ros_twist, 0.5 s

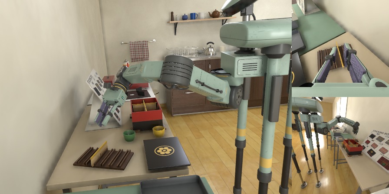R 746 120 947, 36 72 -59, 89 -46 -2, 19. Base. Camera 506 981 1290, 6 -96 -28, -100 -5 -7

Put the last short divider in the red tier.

twist: {linear: {x: 0.045, y: 0.150, z: -0.096}, angular: {x: 0.02, y: -0.03, z: 0.46}}
gripper: {position: 0.019}
cmd_vel: {linear: {x: 0.000, y: 0.000}, angular: {z: 0.000}}
